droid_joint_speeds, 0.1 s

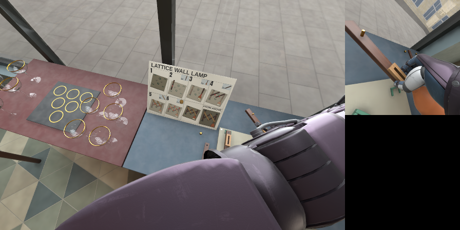R joints 2 87 -84 97 4 -50 164, 131 -559 81, -4 -6 -100, 15 -99 5, 18, tips 14 23 104, 17 54 105, 3 53 105, -11 52 102, -24 49 92. Torso joints 849. Base. Head -22 63. Camera 108 -28 750, 42 -17 -89, -38 -92 0

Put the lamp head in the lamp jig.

[-0.15, -0.10, -0.04, 0.37, 0.55, -0.62, 0.57, 0.96, 0.000, 0.000, 0.000, 0.000, 0.000, 0.000, 0.000, 0.000, 0.000, 0.000, 0.000, 0.000, 0.000, 0.000, 0.000, 0.000, 0.000, 0.000, 0.00, 0.00, 0.00]
